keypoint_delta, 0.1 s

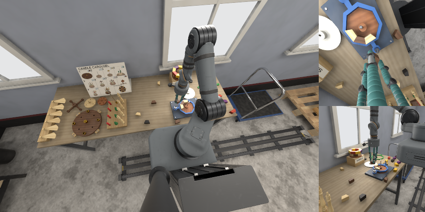R 159 786 469, 0 100 -1, 34 0 -94, 37. Base. Camera 938, 0 89 46, 100 0 0

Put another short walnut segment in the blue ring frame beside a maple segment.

R530496516512500465488500535 B500500500
